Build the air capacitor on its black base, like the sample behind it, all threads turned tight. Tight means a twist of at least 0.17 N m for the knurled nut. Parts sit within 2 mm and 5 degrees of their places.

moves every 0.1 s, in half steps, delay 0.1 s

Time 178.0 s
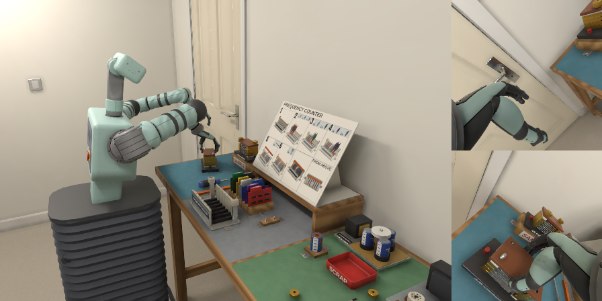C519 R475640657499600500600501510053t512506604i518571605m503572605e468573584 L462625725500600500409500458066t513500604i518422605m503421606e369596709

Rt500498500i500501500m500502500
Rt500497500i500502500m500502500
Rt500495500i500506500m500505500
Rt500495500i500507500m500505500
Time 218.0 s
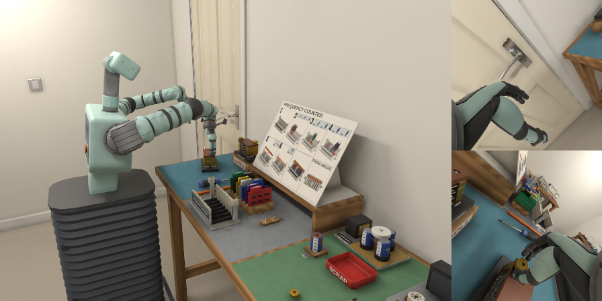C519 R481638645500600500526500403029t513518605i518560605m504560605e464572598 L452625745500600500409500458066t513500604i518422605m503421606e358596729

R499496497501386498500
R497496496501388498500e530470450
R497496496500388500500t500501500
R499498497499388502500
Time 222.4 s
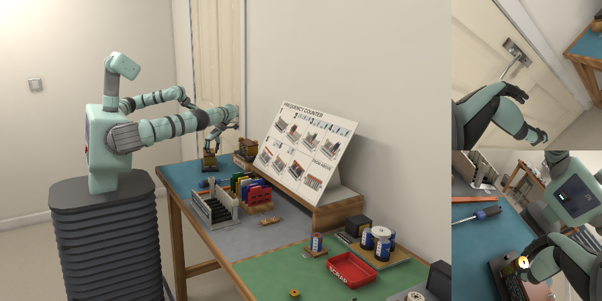C519 R481638646501600499405501468018t511523604i518555604m503553604e473588590 L452625745500600500409500458066t513500604i518422605m503421606e358595729

R497498492504616502500
R497498492504616502500
R498496495504618502500
R498496495504610502500t507518494
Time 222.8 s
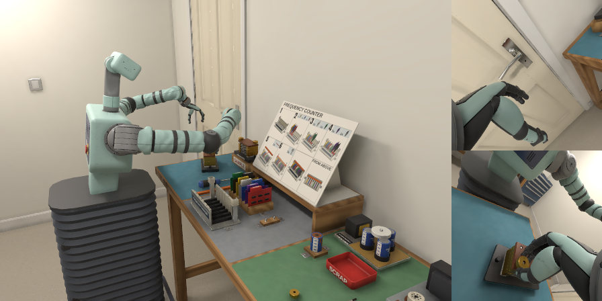C519 R481638646501600499415502552018t511524604i518555604m503554605e482606568 L452625745500600500409500458066t513500604i518422605m503421606e358595729

R498496495504568502500
R497496496504524502500
R496496496t507515495i499491498m501495499
R496496496502500501500
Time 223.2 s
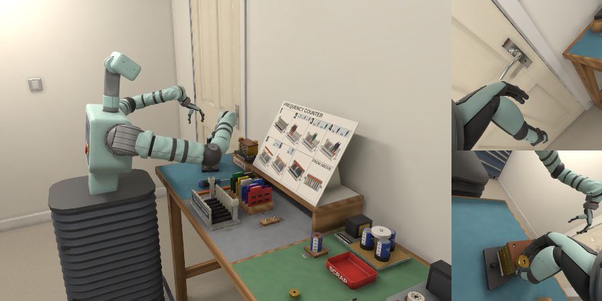C519 R481638646500600500435501576018t512525604i517557605m503555605e482611561 L452625745500600500409500458066t513500604i518422605m503421606e358596729

hold
Rt504512497i500493499m500497499
R496496496502498501500t501504499i500498499m500499499
R496496496502494501500t499500500i500501500m500501500
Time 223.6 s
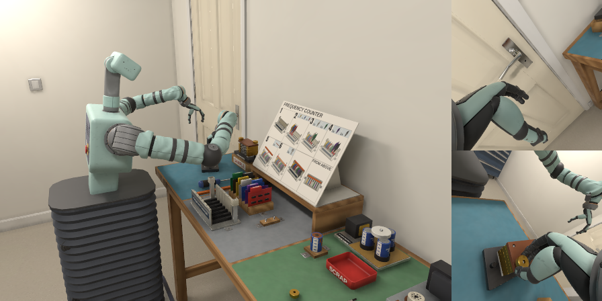C519 R481638646500600500435500576019t512524604i517557605m503554605e482611561 L452625745500600500409500458066t513500604i518422605m503421606e358595729

R496496496502480501500t500499500m500502500
R496498496501464498500t500499500i500502500m500502500
R497498496501432498500t501498500i500503500m500503500
R499498497500402500500i500502500
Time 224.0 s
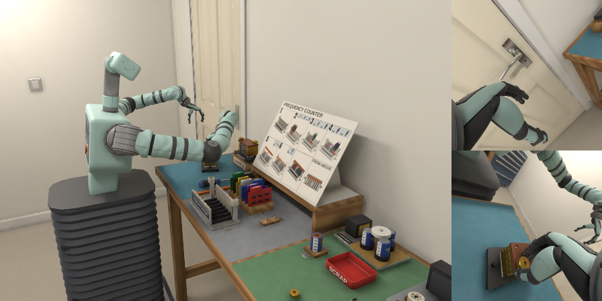C519 R481638645500600500415500553024t512522604i517559605m503557605e482606567 L452625745500600500409500458066t513500604i518422605m503421606e358596729

R501496498500390500500i500499500
R501496498500390500500
R499496497500390500500
R497496496501390498500t500500499
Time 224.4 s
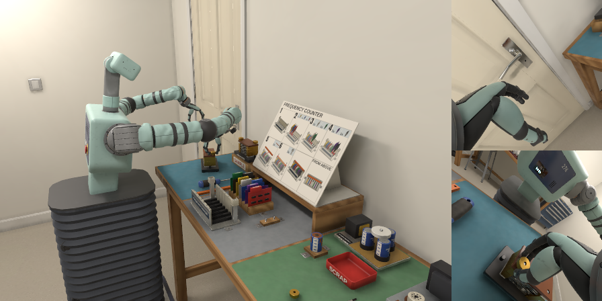C519 R481639645499600500404499472025t512521604i517558605m503558605e474589589 L452625745500600500409500458066t513500604i518422605m503421606e358596729

R498494495501388498500
R498494495501388498500
R498496495501388498500
R498498495499388497500
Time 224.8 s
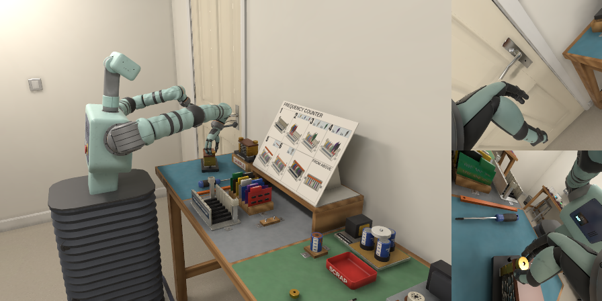C519 R481638646500600501457501410026t512520604i517558605m503559605e463580601 L452625745500600500409500458066t513500604i518422605m503421606e358596729

R499498493498388499500e497462492
R499498493498388499500
R498496495500390500500t499502500
R497496496500390500500
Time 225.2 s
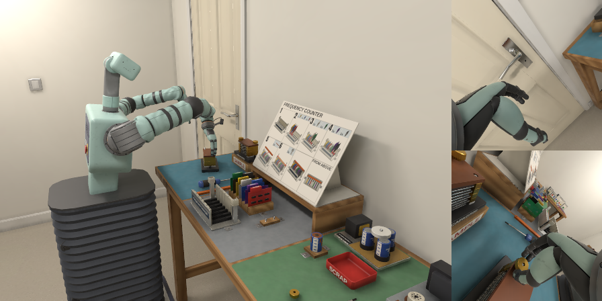C519 R481638645500600500540500408027t513519604i517558605m503559605e465570597 L452625745500600500409500458066t513500604i518422605m503421606e358596729

R499496497500390500500t499503500e527470455
R499498497502390501500t499504500
R499498497502390501500
R499496497500392500500t499503500
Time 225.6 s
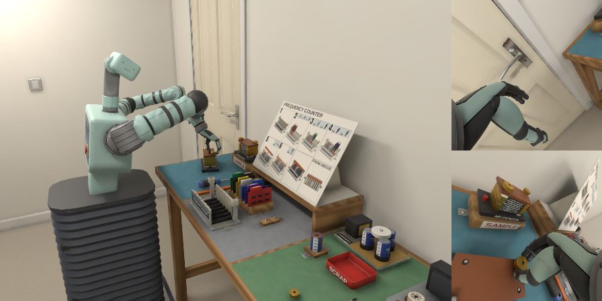C519 R481638645500600500595500469026t512520604i517558605m503559605e471563585 L452625745500600500409500458066t513500604i518422605m503421606e358596729

R499496497500392500500t499503500
R499498497502398501500e539508417
R499498497502436501500
Rt500499500
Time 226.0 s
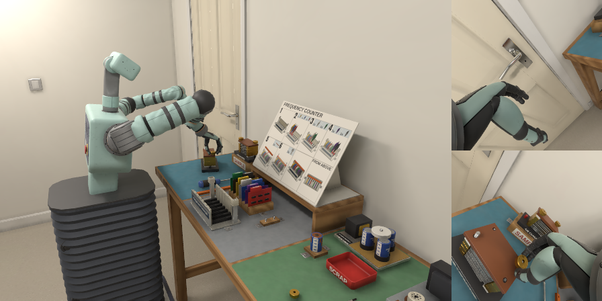C519 R481638645501600500593499537023t512523604i517558605m503559605e478562571 L452625745500600500409500458066t513500604i518422605m503421606e358596729

hold
hold
Rt501499500
Rt501498500m500501500
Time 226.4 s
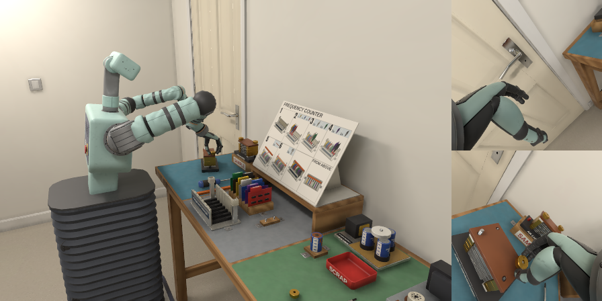C519 R481638646500600500593500538025t512521604i517558605m503559605e478563571 L452625745500600500409500458066t513500604i518422605m503421606e358596729

Rt501505500i501496500m500495500
Rt501505500
Ri501496500m500494500
Rt500499500i500501500m500494500
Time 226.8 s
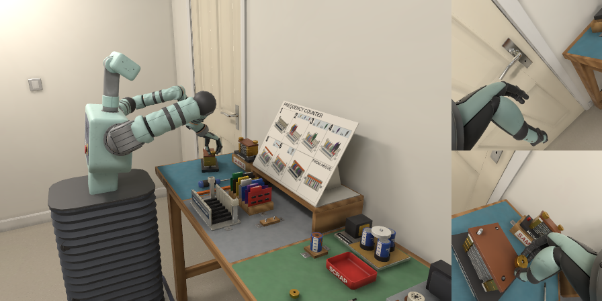C519 R481638645500600500593500538020t512523605i518557605m503554605e478563571 L452625745500600500409500458066t513500604i518422605m503421606e358596729

R499496497500502500500m500494500
Rt500502500i500499500m500499500
R499498497500510500500t501509498i500494499m501499499
R499498497500522500500t502514496i500491498m501497498
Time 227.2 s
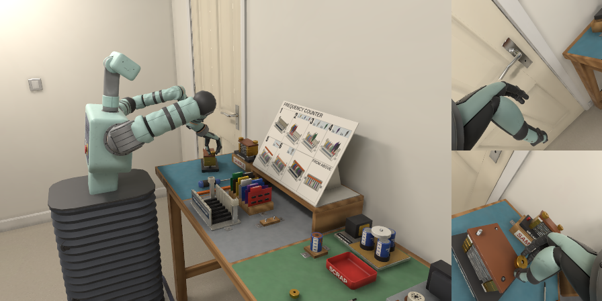C519 R481638645500600500594500534019t512523605i518556605m503552606e478562571 L452625745500600500409500458066t513500604i518422605m503421606e358596729

R499496497500546500500t501512497i500493498
R499496497500580500500t502512497i499493498m500496498
R501496498500604500500
R501498498500610500500t503514496i499493498
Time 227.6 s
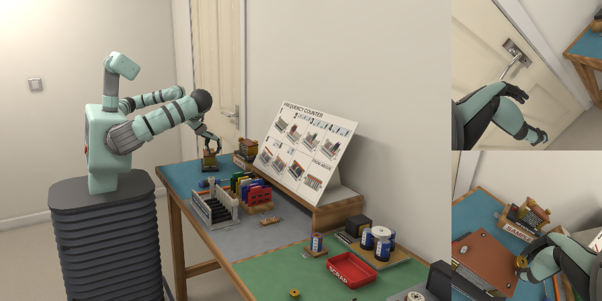C519 R481638645499600500598501480018t511523605i518555605m503551605e472563583 L452625745500600500409500458066t513500604i518422605m503421606e358596729

R501496498501610498500t503516495i499492498
R502496496501610498500t504518494i500491497m500496498e470538559
R502498496500612500500
R503498495500612500500
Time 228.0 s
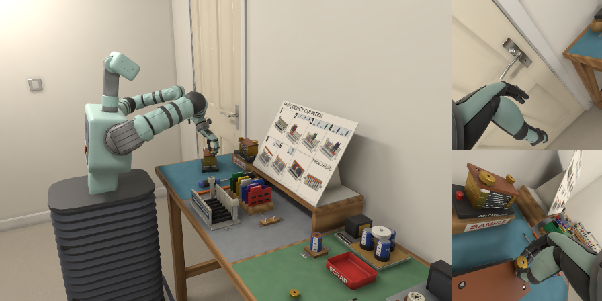C519 R481638646500600500551500414017t510523604i518554605m503551605e466569596 L452625745500600500409500458066t513500604i518422605m503421606e358596729

R501496494500610500500t506517495i499492498
R501496494500610500500
R501496494501610498500
R501498494501610498500t507518495
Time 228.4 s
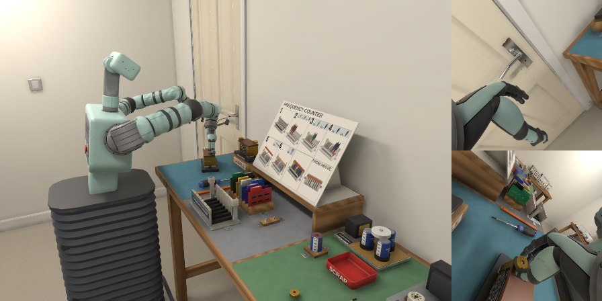C519 R481638646500600500470500404017t510523604i518554605m503551605e462578602 L452625745500600500409500458066t513500604i518422605m503421606e358596729

R501498494500612500500
R500498491500612500500
R501498489500610500500e564546427
R501498489502610501500
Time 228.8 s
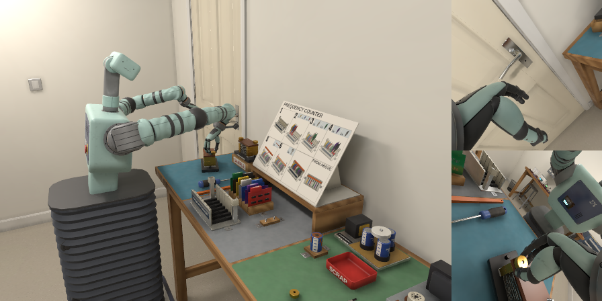C519 R481638646500600499409500458017t511523605i518554605m503551605e471587593 L452625745500600500409500458066t513500604i518422605m503421606e358596729

R500498491502612501500
R500498491502612501500
R500498491502614501500
R497498492502614501500
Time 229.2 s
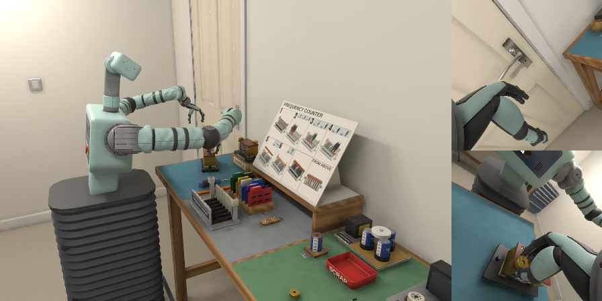C519 R481638646501600499408501539017t511524604i518555605m503552605e481602571 L452625745500600500409500458066t513500604i518422605m503421606e358596729

R497496492502588501500e503566437
R497496492504542502500
R496496494t508517495i499490497
hold
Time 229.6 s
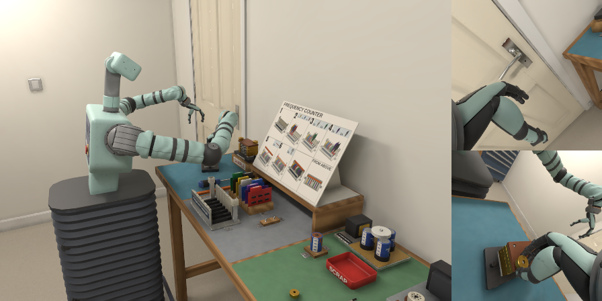C519 R481638646500600500431500572017t510525604i518555605m503553605e482611562 L452625745500600500409500458066t513500604i518422605m503421606e358596729

hold
R496496494500498500500t504509498i500495499m500497499
R495496493500494500500t499500500i501500500m500499500
R495496493501482498500t500499500i500501500m500501500
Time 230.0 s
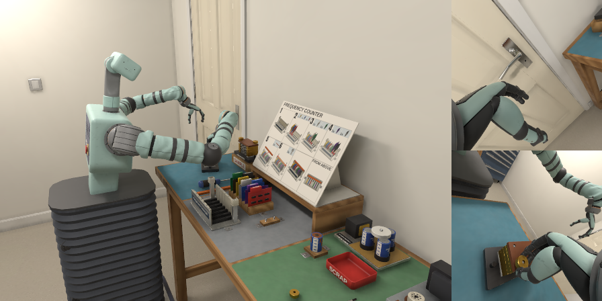C519 R481638646499600500429500571018t510524604i518556606m502553605e482611563 L452625745500600500409500458066t513500604i518422605m503421606e358596729

R495498493501464498500t501499500i500502500m500502500
R497498492500436500500t501498500i500502500m500502500
R501498494500410500500t501498500i500503500m500502500
R501498498501398498500t502496500i500503500m501505499
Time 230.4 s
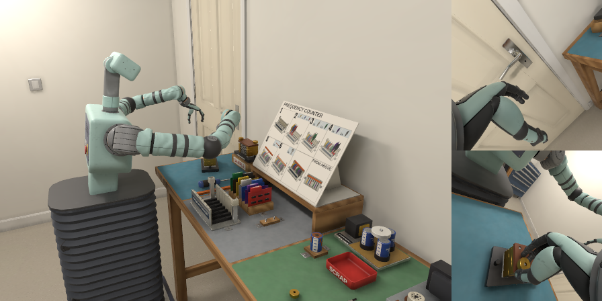C519 R481638645499600500405500532024t510521605i518558606m502556606e481601572 L452625745500600500409500458066t513500604i518422605m503421606e358596729

R501498498501394498500t502497500i500502500m501505499
R500496496501394498500t502499500
R500496496501396498500m501501500
R500496496501396498500
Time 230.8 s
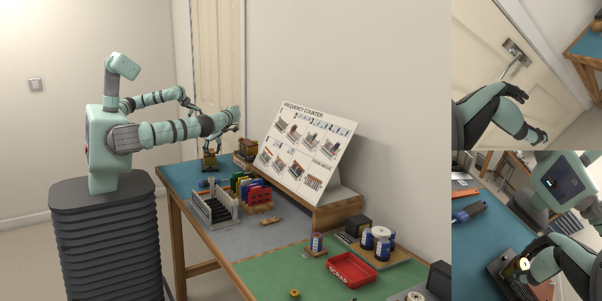C519 R481638645499600500411500455029t512519605i518560606m503561605e471586593 L452625745500600500409500458066t513500604i518422605m503421606e358596729

R500496496501394498500t501500500
R499496497499394497500
R497498496499394497500
R498500495500394500500
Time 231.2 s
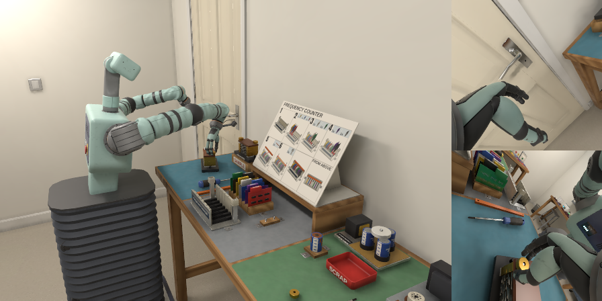C519 R481638646500600500470500405029t513519605i518560606m504560605e462578602 L452625745500600500409500458066t513500604i518422605m503421606e358596729

R498498495500402500500
R498496495500440500500e506484492
R497496496500480500500
hold
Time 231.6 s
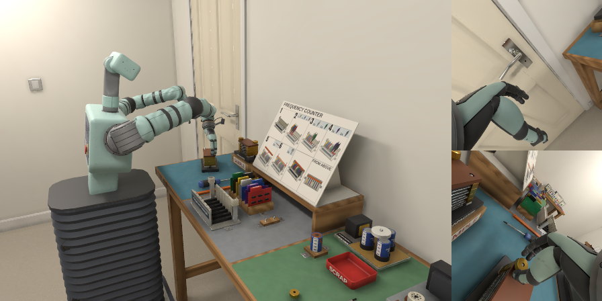C519 R481638645500600500517500401030t513518605i518560606m504560605e463573600 L452625745500600500409500458066t513500604i518422605m503421606e358596729

hold
R499498497t500503500i500496500m500498501
Rt500506500i500494500m500496501
R499498497i500494500m500495500
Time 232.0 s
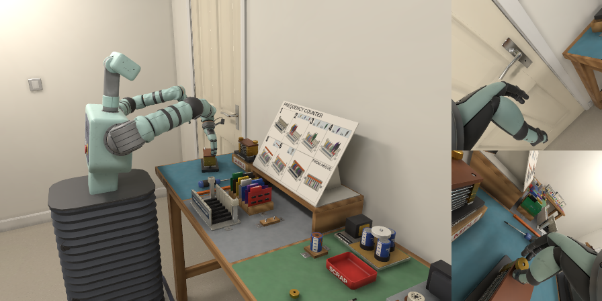C519 R482638646500600500517500401026t513520605i518557606m504559606e463573600 L452625745500600500409500458066t513500604i518422605m503421606e358596729

Rt500500499i500494500m500494500
R500498496500502500500t500499500i500494500m500494500
R500498496500504500500i500499500m500495500
R499498497501516498500t500506499i500496499m500499499
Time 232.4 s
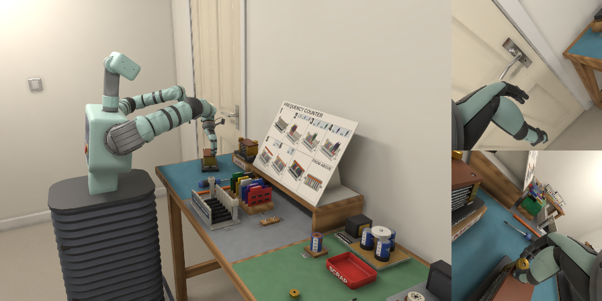C519 R482638646500600500515500401021t513519605i518553606m504553606e463574600 L452625745500600500409500458066t513500604i518422605m503421606e358596729

R499498497501528498500t501516496i499491497m500497498
R499498497500536500500t502523492i499486494m500494496
R497496496500542500500t503521493i499487495m500493497
R496496496500546500500t504521494i499486495m500491497
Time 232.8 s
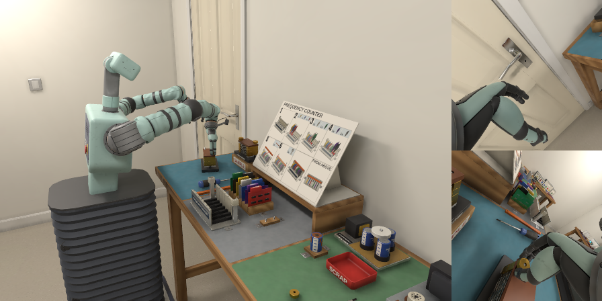C519 R482638646500600500489500401017t511523604i518551605m504555605e462577602 L452625745500600500409500458066t513500604i518422605m503421606e358596729

R496496496500544500500t504521493i499485494m500490496
R496496496502528501500t504522492m500489496
Rt504523492i499483494
hold
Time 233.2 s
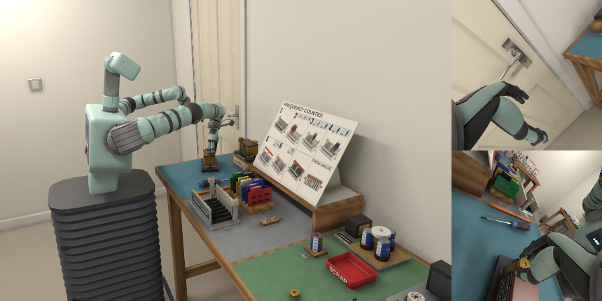C519 R482638646500600500468500405017t512524604i519551605m503554605e462579602 L452625745500600500409500458066t513500604i518422605m503421606e358596729

hold
R497496496500518500500
R498496495500534500500
R498498495500526500500
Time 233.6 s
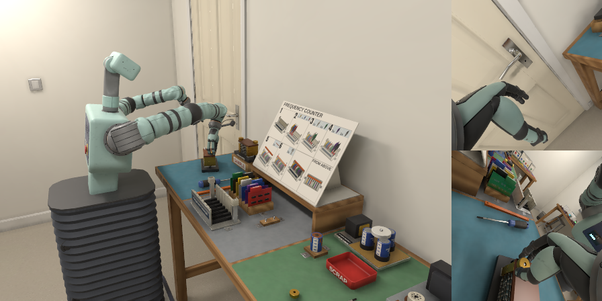C519 R482638645500600500456500410016t511524604i519550606m503554606e462581603 L452625745500600500409500458066t513500604i518422605m503421606e358596729

hold
R496496496
Rt507523491i497485493
hold
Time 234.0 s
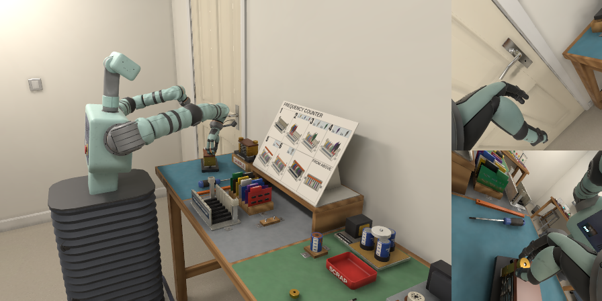C519 R482638645500600500452500412016t511524604i519550606m503554606e462581603 L452625745500600500409500458066t513500604i518422605m503421606e358596729

R497498496501502498500
R496498496501520498500
R496496496502534501500
R497496496502524501500
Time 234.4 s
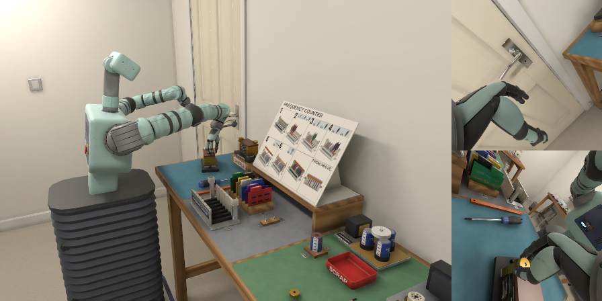C519 R482638645500600500441500419017t514524604i517552606m502554606e463582601 L452625745500600500409500458066t513500604i518422605m503421606e358596729

Rt503522492i500482493
R497496496500502500500
hold
hold
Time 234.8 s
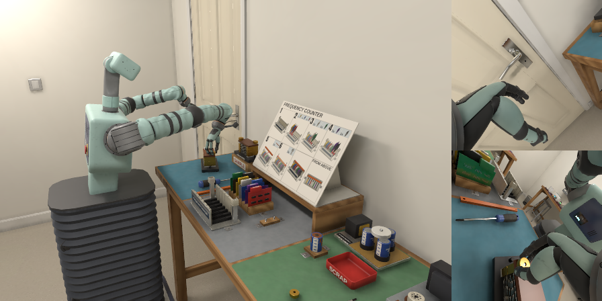C519 R482638645500600500438500422016t513524604i518552606m502554606e463583601 L452625745500600500409500458066t513500604i518422605m503421606e358596729

R497496496501518498500
R497496496501534498500
R497496496502526501500
R497496496
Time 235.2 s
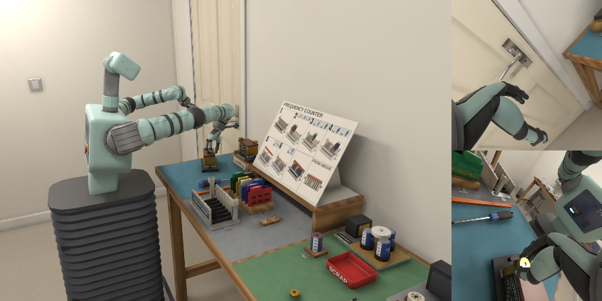C519 R482638645500600500426500433016t512524604i518552606m503554606e465584599 L452625745500600500409500458066t513500604i518422605m503421606e358596729

R497496496500502500500
Rt504522492m501488495
hold
R497496496501504498500
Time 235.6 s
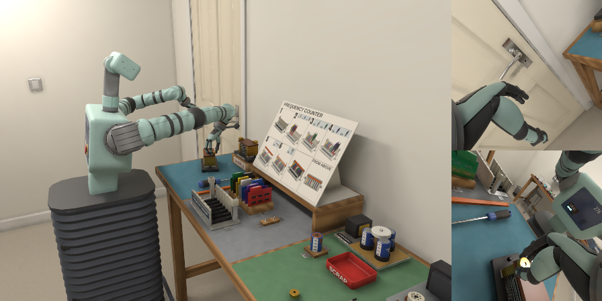C519 R482638645500600500425499434016t512524604i518551606m502554606e465584599 L452625745500600500409500458066t513500604i518422605m503421606e358596729

R497496496501520498500
R496496496500532500500
R497496496502524501500
hold
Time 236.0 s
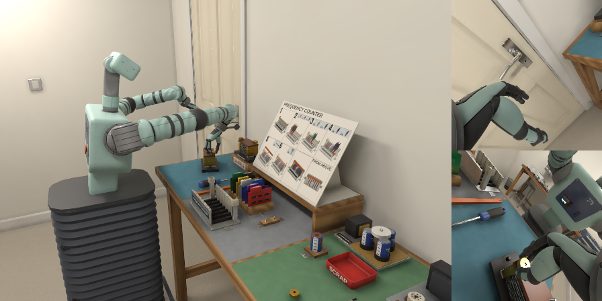C519 R482638645500600500415499447016t511524604i518551606m502554606e469585596 L452625745500600500409500458066t513500604i518422605m503421606e358596729

hold
hold
R496496498501520498500
R496496498501536498500
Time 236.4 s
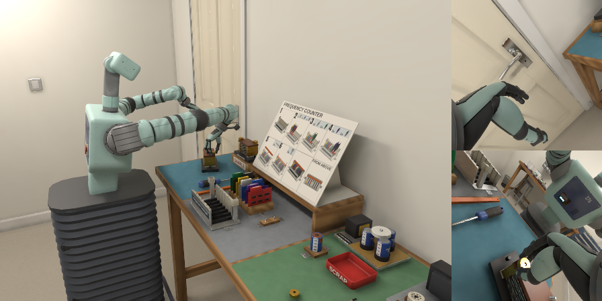C519 R482638645500600500412500453016t511524604i518551606m503554606e470586594 L452625745500600500409500458066t513500604i518422605m503421606e358596729

R497496496502526501500
R498496499502510501500
hold
hold
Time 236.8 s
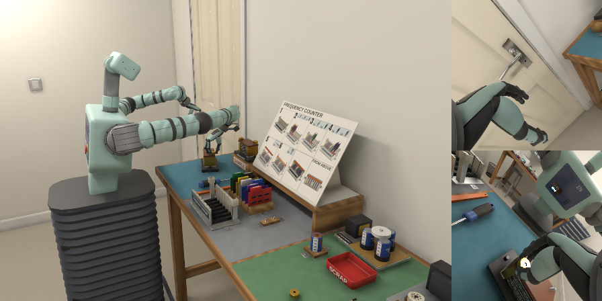C519 R481638645499600500407500463016t512524604i518550605m503554606e472587591 L452625745500600500409500458066t513500604i518422605m503421606e358596729

R498496499501520498500
R498496499501536498500e522526471
R498496499500526500500
Rt504521492m501487494
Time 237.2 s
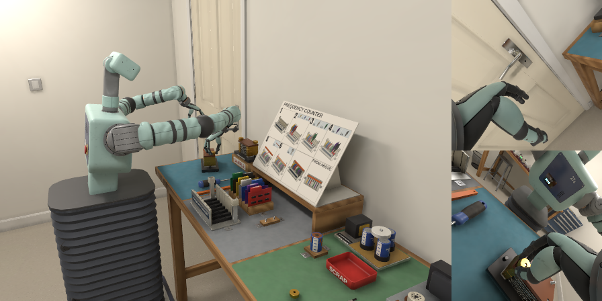C519 R481638644500600499402500479015t512525604i518549605m503555606e475590587 L452625745500600500409500458066t513500604i518422605m503421606e358596729

hold
hold
R499496502503498499500t503516495i499489496m501490496
R499496502503494499500t501506499i499496499m501497499
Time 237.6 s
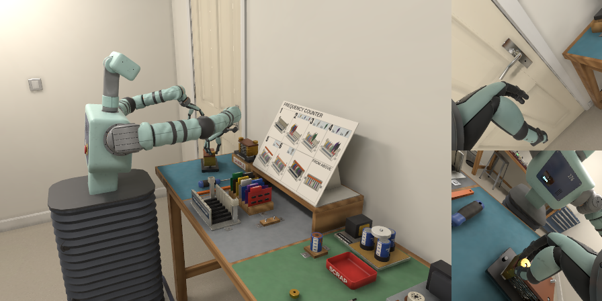C519 R481638644499600500402499479015t513525604i518549605m503555606e475591587 L452625745500600500409500458066t513500604i518422605m503421606e358596729

R499498502501482498500t499500500i500501500m500501500
R499498502501468498500t499499500i500501500m500501500
R497498501501452498500t499498500i500501500m499501500
R497496501501440498500t499497500i500501500m500502500
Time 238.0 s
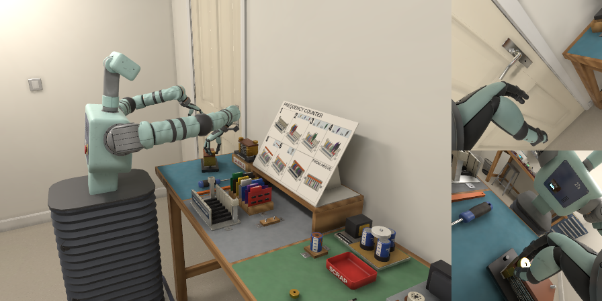C519 R481638645500600500409500457020t513522604i519553606m503556606e471587593 L452625745500600500409500458066t513500604i518422605m503421606e358596729

R498496499500434500500t499495500i499506499m500506500
R497496496500436500500t500495500i499507499m500505500
R498496495501460498500t500498500i499507498m500502499
Ri499504500
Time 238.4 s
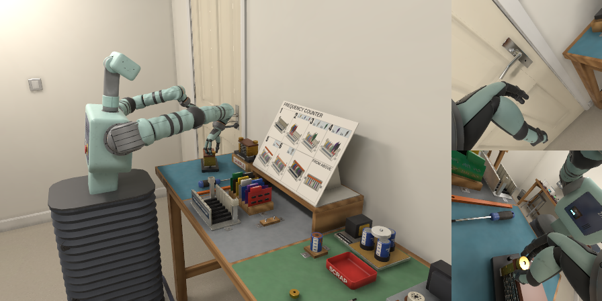C519 R482638646500600500434500425030t512518604i518560605m503561606e464583601 L452625745500600500409500458066t513500604i518422605m503421606e358596729

Ri500501500
Ri500499501m501499500
hold
hold
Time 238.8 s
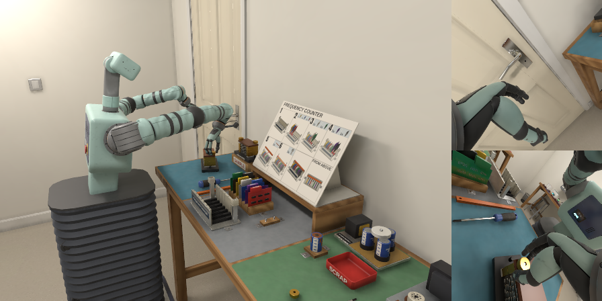C519 R482638646500600500435500424029t513518604i518560605m503560605e464583601 L452625745500600500409500458066t513500604i518422605m503421606e358596729

R494496495
R493496492
hold
R496498494
